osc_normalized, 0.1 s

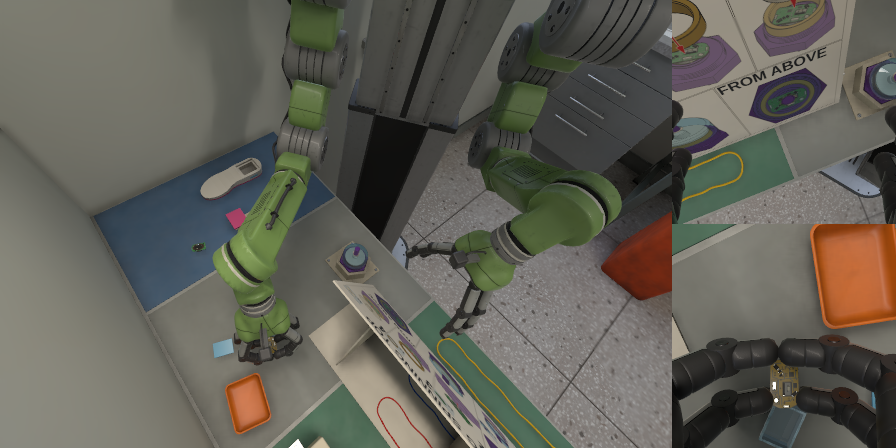R 515 -152 856, 30 19 -93, 49 -87 -2, 0, tips 18 -10 128, 18 5 127, -18 15 131, -18 -15 131. L 369 112 1007, 19 -36 -91, -87 -50 1, 126, tips 18 74 147, 18 -74 147, -18 -74 147, -18 74 147. Base. Camera 623 -63 1553, -52 -4 -85, -23 97 9

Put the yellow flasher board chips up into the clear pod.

[-0.004, -0.018, -0.010, -0.012, 0.018, -0.109, 1.00, 0.000, 0.000, 0.000, 0.000, 0.000, 0.000, 0.000, 0.000, 0.000, 0.000, 0.000, 0.000, 0.000, 0.000, 0.000, 0.000, 0.000, 0.000, -1.00, 0.000, 0.000, 0.000, 0.000, 0.000, 0.000, 0.000, 0.000, 0.000, 0.000, 0.000, 0.000, 0.000, 0.000, 0.000]
